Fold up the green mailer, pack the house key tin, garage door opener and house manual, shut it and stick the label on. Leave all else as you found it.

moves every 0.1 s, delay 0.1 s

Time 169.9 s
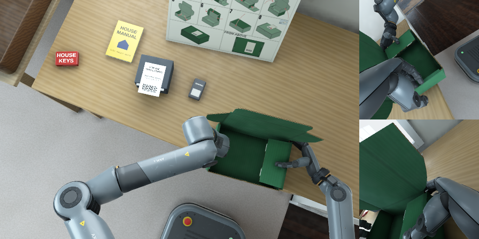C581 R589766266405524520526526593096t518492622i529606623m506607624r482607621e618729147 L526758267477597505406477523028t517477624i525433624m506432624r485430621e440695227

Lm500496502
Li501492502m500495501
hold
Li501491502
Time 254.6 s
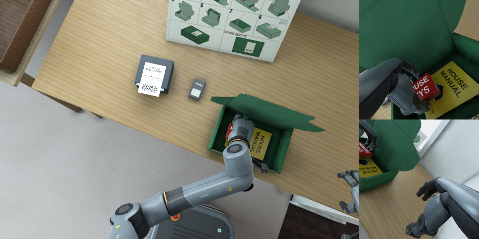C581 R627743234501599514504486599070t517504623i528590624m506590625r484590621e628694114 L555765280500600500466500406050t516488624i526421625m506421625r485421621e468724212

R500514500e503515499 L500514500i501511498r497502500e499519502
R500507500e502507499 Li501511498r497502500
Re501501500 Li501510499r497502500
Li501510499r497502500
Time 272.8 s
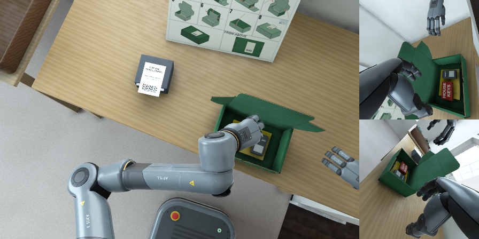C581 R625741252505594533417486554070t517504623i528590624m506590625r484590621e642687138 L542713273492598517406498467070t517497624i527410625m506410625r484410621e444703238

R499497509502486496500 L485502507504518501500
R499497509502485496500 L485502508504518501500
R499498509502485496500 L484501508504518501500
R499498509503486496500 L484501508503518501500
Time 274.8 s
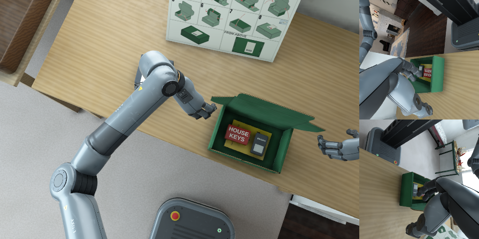C581 R622733273489587547415516450070t517504623i528590624m506590625r484590621e635690179 L514731303537587531449492585070t517497624i527410625m506410625r484410621e437696240

R500501499500500499500
hold
hold
R500501500
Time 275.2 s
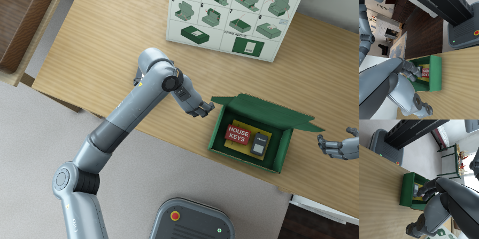C581 R622733273489587548417518448070t517504623i528590624m506590625r484590621e635690179 L514731304538587531451491587070t517497624i527410625m506410625r484410621e438696240

hold
R494503503 L508503500
R483508509500499500500 L522508499
R475512513e494502511 L532512499
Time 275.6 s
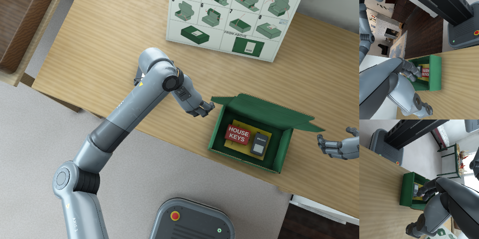C581 R621733273489587548416518448070t517504623i528590624m506590625r484590621e634690180 L515732304538587531451491587070t517497624i527410625m506410625r484410621e439697240

R473514515501499499500 L534513499
R473511513 L533510498
R473507510 L531507494
R477503507500502501500 L525504493500498499500
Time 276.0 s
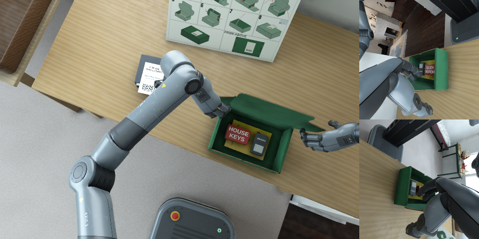C581 R608739280489587548417519447070t517504623i528590624m506590625r484590621e630693186 L531737304538587531451491587070t517497624i527410625m506410625r484410621e450699244

R483501505500507504500 L518502494498494497500
R489500503499511506500 L512501495496491496500
R493499500498514508500 L506500496494489496500
R495498497497515509500 L503498497493487496500
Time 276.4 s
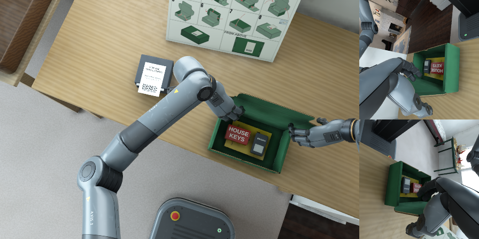C581 R602739282489587548412514455070t517504623i528590624m506590625r484590621e629695185 L538737302539587531444495583070t517497624i527410625m506410625r484410621e451701243

R497498495497516510500 L502497496493487496500
R497498494497516510500 L502498494493487496500
R496498494497516509500 L502498493493487496500t500498500i500502500m500501500r500505500
R495498494497516509500 L502498493494487497500t500493500i500504500m500503500
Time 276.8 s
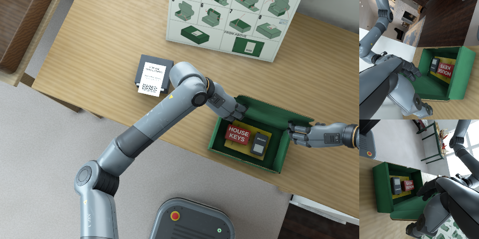C581 R600738280488588547403500477070t517504623i528590624m506590625r483591621e631698179 L539736300538588529429507570071t517497624i527410625m506410625r484410621e448705240

R494497495497516509500 L503499492494489497500t500488500i500507500m500504500r500505500
R492497495497515508500 L504498490495491497500t501492500i500504500m500502500
R489497495497512507500t501500501r500499500 L506498488496493498500t501494500i500504500m500504500r500505500
R487498495497508506500e503499490 L508500487497496500500i500503500m500504500r501506500
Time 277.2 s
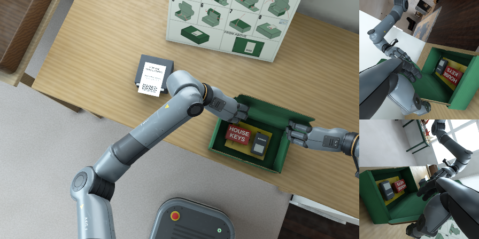C581 R597737277488589545401487500070t516503623i528590624m506590625r484590621e633701172 L540735296537589527419517556058t516489624i527416625m506413625r484415621e445708236

R484499495498505504500 L509501486498499500500t500507500i501494500m500497500r499494500
R482501495499503501500 L511501487t500508500r499490500
R481502496t500503501r500500499 L512501488t500506499m500495500r499492500
R481501499500500500500i500497501m500499500r500496500 L513501490
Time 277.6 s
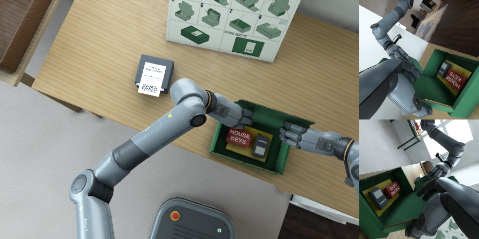C581 R591736275487589543402481509073t517501624i528590624m506590625r484590621e633701168 L544735291537589526417519553069t516498624i527412625m506412625r484412621e444709234

R480501502t500510501i500494501m500498500r501494500 L515501492
R484501504t501518500i499491500m500496499 L513500494t500496500
Rt501527499i499488499m500494499 Lt500495501
Rt501525499 L503501498t499494501
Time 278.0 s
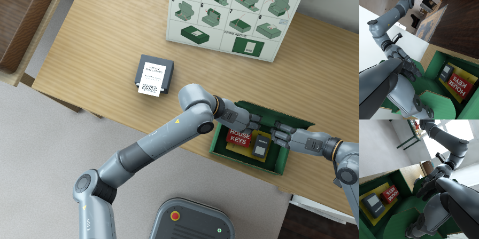C581 R583736276487589543402481510064t517504624i527582625m506587624r484584621e632702170 L549735288537590526417519552075t518502623i527411625m506410625r484410621e446710234

Rt499495499i501510500m500504500r499506500 Lt499493501
Rt499485500m500506501 Lt500491501
Rt498482499i501511500 Lt500490501
Rt499489499
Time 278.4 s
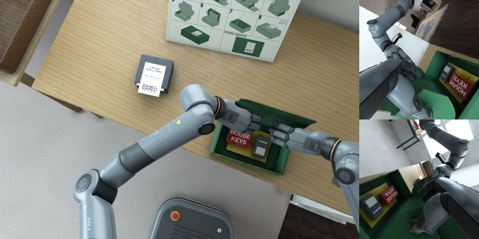C581 R583735275487589543402481510063t518508624i527587625m506589624r484588621e632702170 L549735288537589526417519553074t516500623i527411625m506410625r484410621e447710234

Rt499494499 Lt500492500
hold
Rt499501500 Lt501494500
Rt499503500
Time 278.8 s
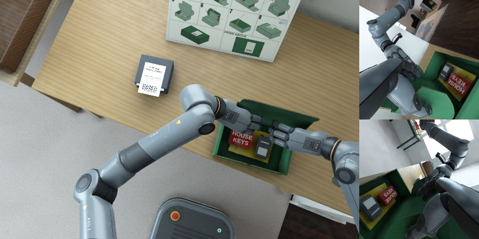C581 R583736276487589543402481509077t517496623i527590625m506590625r484590621e632702170 L549735288537589526417519553069t517496624i527411625m506410625r484410621e446710234

R503501498t499505501 L498501499
R514501494500499500500t499506501 L488499499500499500500
R520498486500498500500t500506501 L479495494t500496500
R509488471t500505500 L479488480501499500500
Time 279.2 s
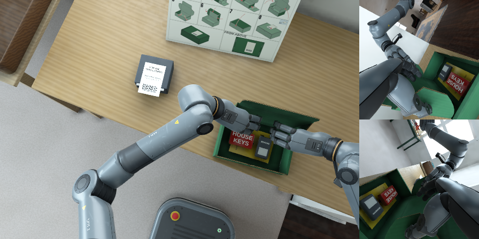C581 R586736275487589543402481509074t516499623i527590625m506590625r484590621e633702168 L547735288537589526417519552067t517494624i527411625m506410625r484410621e445710234

R496483465t500504500 L483485471t500499500
R494489477t500503500 L491490480t500500501
R498497493t500503500 L498498494t500501500
R501502502
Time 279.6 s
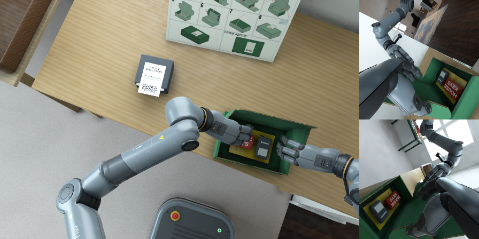C581 R587730262486589543402481508070t516504623i528590625m506590625r484590621e637699158 L540729278537589527416519551067t517494624i527411625m506410625r484410621e436710228

L501503502t500501500
Rt502499500i500501500
Rt520511501i501511498m500506501r500502500 Lt501501500
Rt547535493i503527492m500524499r499512499
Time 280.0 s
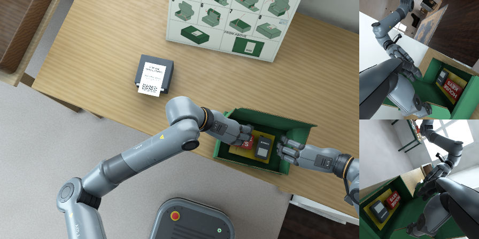C581 R587730264486590542402481508069t517505623i528590625m506590625r484590621e637699158 L540730279536589527416519551069t516496624i527411625m506410625r484410621e436710229

Rt554559476i505542480m500541493r497530494
Rt532573459i505540474m500552478r496545481
Rt495568457i503522483m500533482r496539478
Ri501511490m500513490
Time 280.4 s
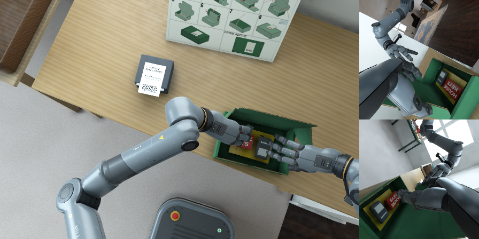C581 R587730263486589542402481508056t577560602i532632607m506633618r481621615e637699158 L540730279536589527416519551069t517496624i527411625m506410625r484410621e436710228

Rt483519489m500507492r499509492
Rt491505498i500502498m500506494
R500498500500502501500i500501499r500501499
R499489500498509503500t497502500
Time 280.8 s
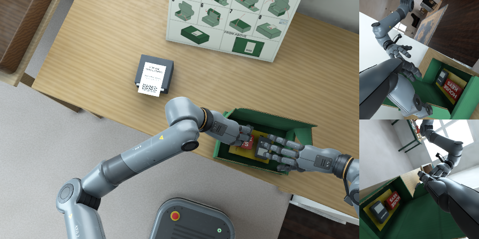C581 R587730263486589542402481508029t560602574i533643597m506652602r478644597e637699158 L540730279536589527416519551069t517496624i527411625m506410625r484410621e436710229

R499481501497515504500t494503500i500499501
R498478502497517504500i500498502 Lt499500500
R497478502498517505500t498501500i500499500e507488493 L500501500
R496478502498517505500t498501500i500500499e506488494 Le498496503
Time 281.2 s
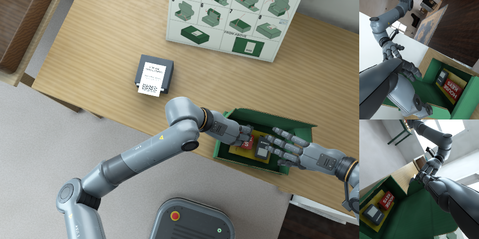C581 R587723264490590541406477527027t557604574i533642598m506653601r478644597e638697156 L540729279536589527416519551070t517497624i527411625m506410625r484410621e436710229

R495479503497517505500t501500500i500501499
R494482503498518505500t499500500i500501499
R494487503499517506500 Lt501499500
R493493503499517506500t497501500
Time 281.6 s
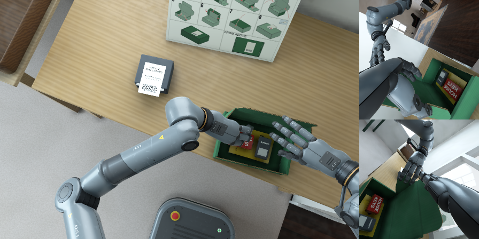C581 R584713265495591540421471554028t558603574i533643597m506653601r478644597e640694153 L540730279536589527416519551070t516497624i527411625m506410625r484410621e435710229

R492498504500517506500t499501500
R491501505501517506500
R491502505501517507500t501500500
R491501505500517507500t498501500
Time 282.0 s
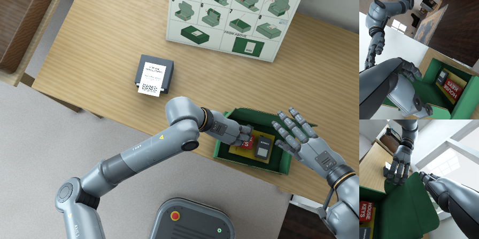C581 R581711267496591541437466570028t557603574i533643596m506653601r478644597e637699153 L540730279536589527416519551070t517497623i527411625m506410625r484410621e435710229

R491502506500517506500
R490502507501517505500t499500500
R489502507502518506500t499500500
R487504506502518506500t501499500
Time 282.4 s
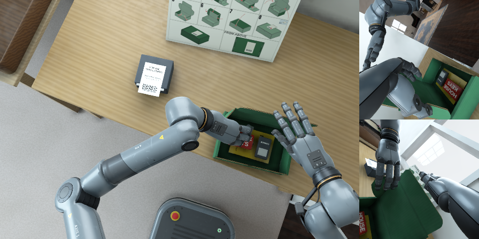C581 R577712270498591542461460583027t556604574i533643596m506653601r478644597e629711156 L540729279536589527416519551070t517497623i527411625m506410625r484410621e435710229

R484506505503517505500
R483507504504516505500t502500500 Lt500498500
R482507504504517505500
R482507505504517505500
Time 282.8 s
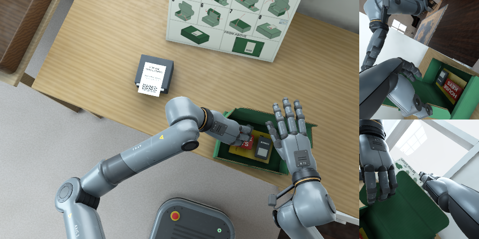C581 R571713272501589546488454588028t557603574i533643596m506653601r478644597e616723160 L540730279536589527416519551070t517497623i527411625m506410625r484410621e435710229

R484506505504514505500
R492504503502508503500
R498502501
hold
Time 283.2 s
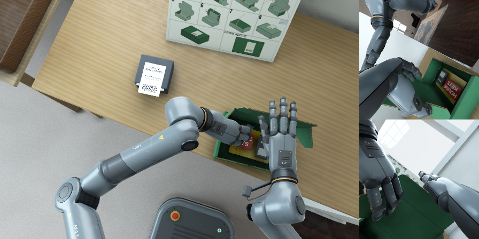C581 R564715274504587550510450586028t558603574i533643596m506653601r478644597e604729163 L540730279536589527416519551069t517496623i527411625m506410625r484410621e435710229

hold
hold
Lt501500501
R500500499
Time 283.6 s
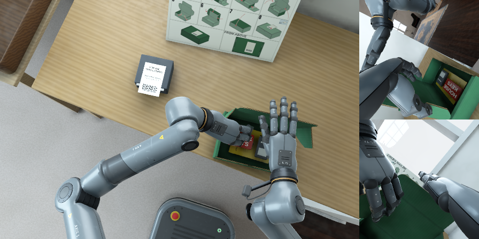C581 R565715274504587550509450586028t558603574i533643596m506653601r478644597e604729163 L540730279536589527416519551069t517496623i527411625m506410625r484410621e435710229

hold
R500500499 Lt500499500
hold
hold
R501510499506505498500 L496496494t500502500i500501500m500501500r500501500
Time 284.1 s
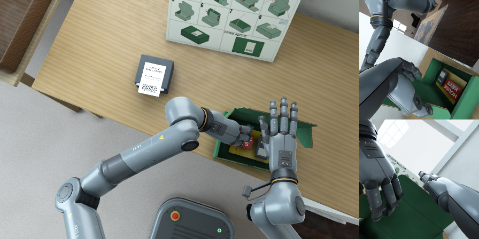C581 R565715274504587550509450586028t558603574i533643596m506653601r478644597e604729163 L540729279536589527416519551070t517497624i527411625m506410625r484410621e435710229

R500519497512508497500 L491490488499499500500i500505500m500505500r500505500
R498522497510506498500 L481487488496497500500
R498519498506503499500 L472485493494494500500t500502500i500505500m500505500r500505500
R499516497503502499500e499502491 L467486500491491500500t500498500i500501500m500501500r500504500
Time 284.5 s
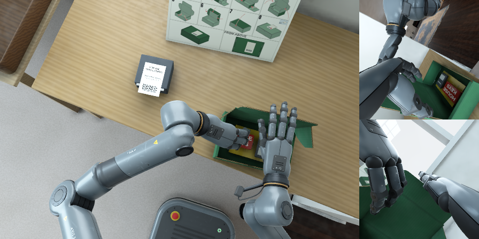C581 R565720273511580559514440579028t558603574i533643596m506653601r478644597e601732156 L536726275536590525415520549068t517499624i527414625m506414625r484413621e431709227

R499514494502501499500 L467486504489489500500t500483500i499508499m500504499
R498512490 L475489506488489500500t500497500i500502500m500502500r500502500
R497511486502500500500 L485493507488489501500t500499499
R497513485 L494497508489488501500t500499499
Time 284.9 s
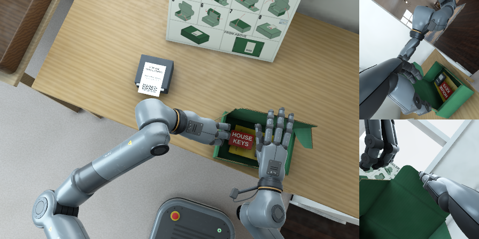C581 R564725271513577562515437576029t558603574i534644594m506653601r478645596e600733151 L522719276533593517409527532054t517490624i527420624m506418624r484417621e422706221

R498514487501500500500i500498503 L498498511489488500500t500497499
R498516491500500500500m500499501 L500499511489488500500t500496500i500502500m500502500
R499518495499500500500r500497504 L500499511489488500500i500499500m500501500
R501520499m500497503r501496505 L500499511489489500500i500499500
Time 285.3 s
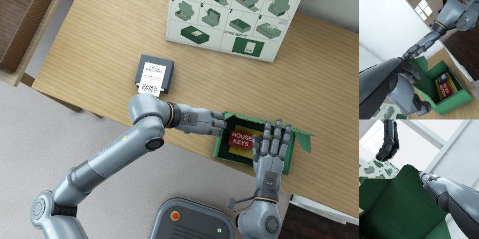C581 R562728265513574566514432572031t558603574i534647592m506655599r478648593e600733142 L520717279531595505405530508054t517489623i527419625m506418625r484418621e422705223

R502523503m500496504 L500499512488489500500i500499500m500499500
R503527506i499494508m500496505e502499502 L500500512488488500500
R503531508m500495507e502500504 L500501513489488500500
R504535510i499492511m500493509r501491511 L500501513489489500500
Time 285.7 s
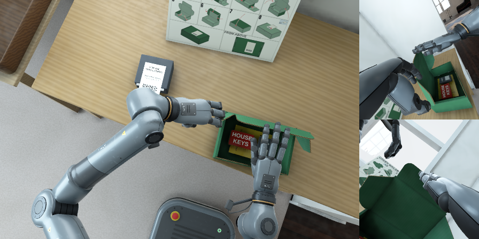C581 R562731264514571569514430570033t558603574i534649588m506657596r477650589e600733141 L520716282531595495405530489054t517488624i527418625m506418625r484418621e423704224

R504531511i499491511r501492510 L500501514488489500500
R503524509m500496504r501492508 L501502513489488500500
R502522506i499494506m500499501 L503503511489488501500
R503521505i499494505m500501499r501496504 L505505512489489500500
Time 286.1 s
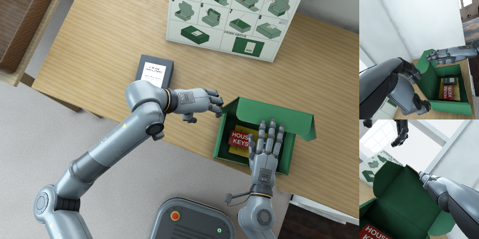C581 R563742268513574566514433573026t558603574i533641598m506650604r478642599e599734142 L520716288533593484409527467054t517488624i527418625m506418625r484418621e424704225

R503521506i499495504r500497503 L507508516489489500500
R503521507i500497502m500502498 L508509517489488500500
R502520506i500499500r500499501 L508510517489488500500
R502516504i500502499r500499500 L508509516489489500500
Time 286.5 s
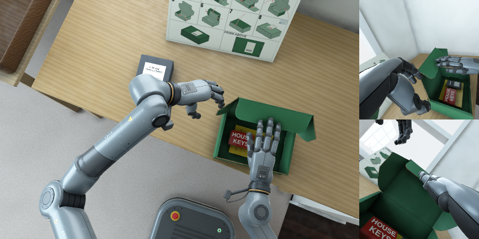C581 R564751270513574565514433573025t558603574i533637602m506653601r479640601e598734143 L523719294537589473418518446054t517488624i527418625m506418625r484418621e429704229

R502511503i500503498r500501499e502499504 L506508514490489500500
R501507502i500504496e503499504 L504505509494493500500
Ri500503496
R501504501i500503497m500496505r500501500
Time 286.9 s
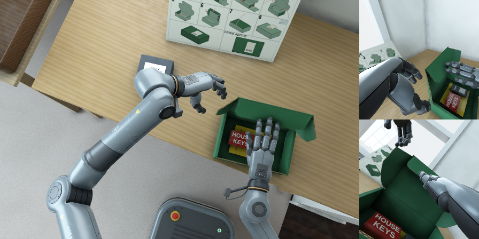C581 R564753271513574565514433573028t558603574i533640600m506656598r478642599e598734144 L525721299541585468425511434054t517488624i527418625m506418625r484418621e432704231

Rr500501499
R501503498m500495506r500501499
R498502486r500502497
R496500473498498501500m500495506r500502498
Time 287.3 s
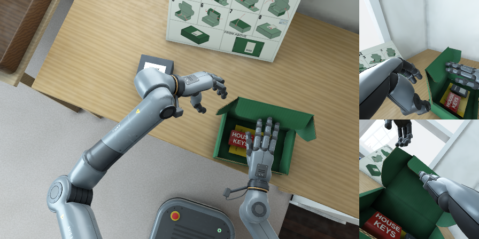C581 R564754270513575565514433573029t558603574i533643597m506655600r478642600e598734141 L525721299541585468426511434054t517488624i527418625m506418625r484418621e432704231

R502496471495494500500m500495505r500503496
R511492476492489500500m500495505
R517489482491486500500r500503497e543474488
R518487485490484500500r500502497 L501502501
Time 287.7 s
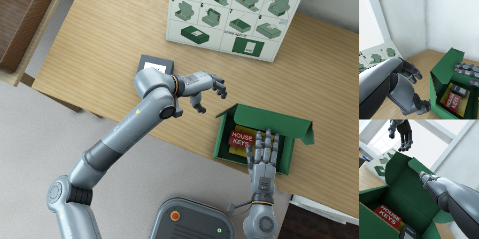C581 R565751259508578562507438578027t558603574i533643597m506651603r478643599e605730133 L525721299541585468425511434054t517488624i527418625m506418625r484418621e432704231

R518486486490484500500r500503497
R518486486490484500500r500499500
R519486487490484500500r500499501
R518487489490486500500m500499501
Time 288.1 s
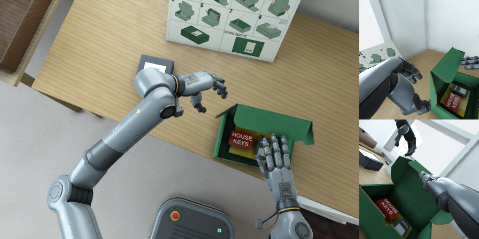C581 R573744251493587548483451586027t558603574i533643597m506650604r478644597e632706133 L525721299541585468425511434054t517488624i527418625m506418625r484418621e432704231

R511492494494492500500
Rm500503497
R500501500499500501500
Rm500503497
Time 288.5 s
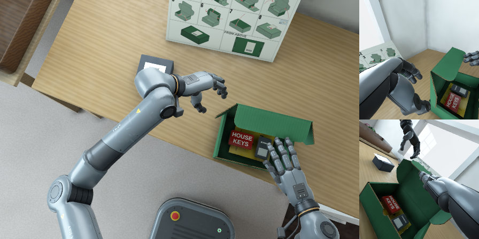C581 R577741249489590541474457587027t558603574i533643597m506650604r478645596e638696134 L526721299541585468425511434054t517488624i527418625m506418625r484418621e432704231

hold
hold
hold
R501503500
hold
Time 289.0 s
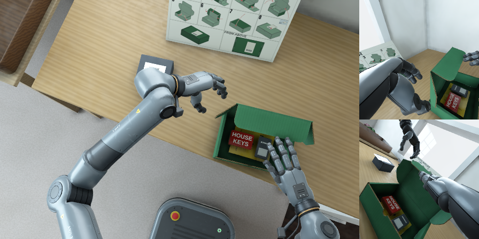C581 R577741249488590541474457587028t558603574i533643597m506653602r478645596e638696135 L525721299541585468425511434054t517488624i527418625m506418625r484418621e432704231

hold
Rr500498502
hold
hold
Rt502499501i500499501r500500501
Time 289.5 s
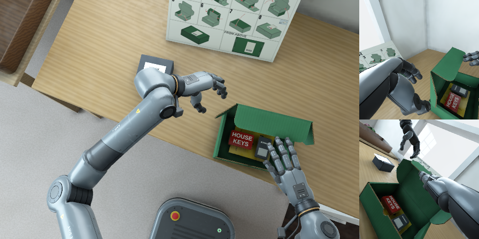C581 R577742249488590541474457587028t558603574i533643597m506653602r478644597e638696134 L525721299541585468425511434054t517488624i527418625m506418625r484418621e432704231

Rt517484510i499492509m500495505r500498502
Rt521456528i498481518m500481515r501491508
Rt502427543i497474521m500472519r502483515
Rt461411540i497475516m500462516r503474518
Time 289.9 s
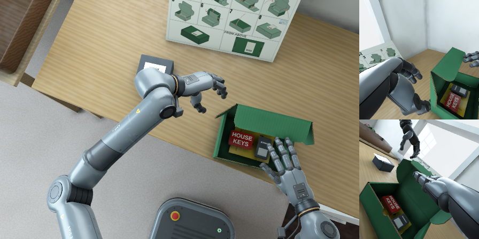C581 R577742249488590541474457587036t574587584i532635606m506646608r478642599e638696134 L525721299541585468425511434054t517488624i527418625m506418625r484418621e432704231

Rt443429523i498481510m500474510r503475515
Rt452454504m500484503r502477511
Rm500494501r502483507
Rt490490497r501493503
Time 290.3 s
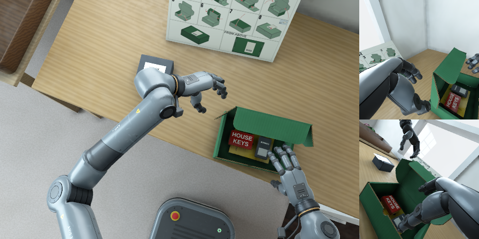C581 R577742249488591541474457587095t527497625i529606623m506611624r481613619e638696134 L525721299541585468425511434054t517488624i527418625m506418625r484418621e432704231

Rr500499500
R500497502499501501500t498505501i500497501m500496500r500498499 L500501500
R500484507496505505500t499512502i499492501m500491500r501492499
R501471512494509510500t500514502i499489501m500488500r501488500 L501501501
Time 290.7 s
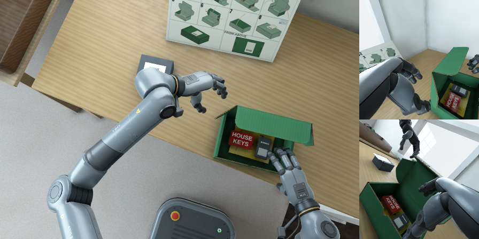C581 R577740249488591540477459588096t517490622i529604624m506605625r482604621e639694137 L525721299541585468425511434054t517488624i527418625m506418625r484418621e432704231

R501466514492511512500i499488500m500488500r501488500 L500501502
R501465514492511512500i499489500m500488500r501487500e511476520 L500501502499500501500
R501465513492511512500i499488500m500488500r501488500 L500501502
R501467513492511512500t500495499i500498500m500499500r500496500 L501501501499500500500
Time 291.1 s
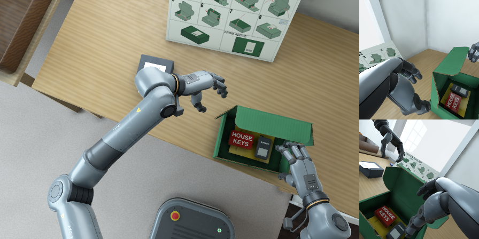C581 R577725255477592532498467594069t517503626i527588625m506589625r484588621e643686145 L526721300541585467425510434054t517488624i527418625m506418625r484418621e433704232

R502469514493510512500t500511500i499491500m500496500r500497500 L501501501
R505473517495508511500t501531498i499482498m500491499
R514485524499504509500t499496499i500499500m500497500r500498500 L500501501499500500500
R521498530503499507500t499490498i500505500m500499500 L501501501
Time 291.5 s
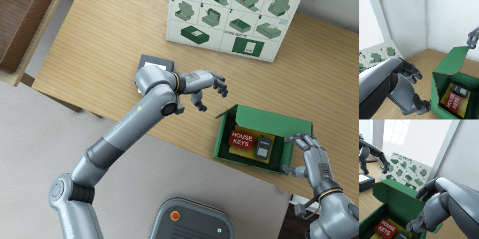C581 R579712262466590527516477596041t518520625i526573624m506581624r484583621e644682152 L526721300541585466425510434054t517488624i527418625m506418625r484418621e433704233

R527507531504495505500t499490498 L501501502
R530512529503492504500t500502499i500502500 L501501502
R529511520501490503500t501507500i500495500m500497500 L501501501499500500500
R526508512498489502500t501522498i499487499m500493499
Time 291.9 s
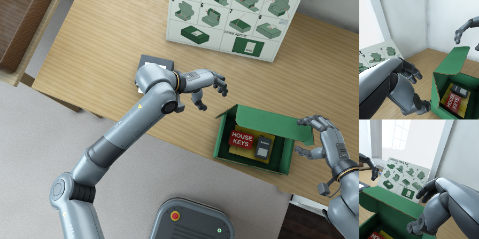C581 R588715274457586527510475596057t517508624i527582625m506582624r484583621e644681155 L526721301541585466425509434054t517488624i527418625m506418625r484418621e434704233

R526507508496488501500t500502500i500501500m500501500 L500501501
R526507506494488501500m500503500e500489513
R525507505494487501500 L501501501499500501500
R526508505493484502500 L501501501
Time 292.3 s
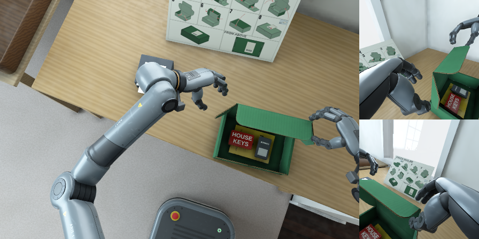C581 R600718278452586514494480598048t517516624i526579625m506581624r484583621e645672160 L526721301541584465425509434054t517488624i527418625m506418625r484418621e434704234

R529508506493483502500 L500501502
R529509506493483502500 L500502502499501500500
R525508506493485501500 L500501501
R515505503496491501500
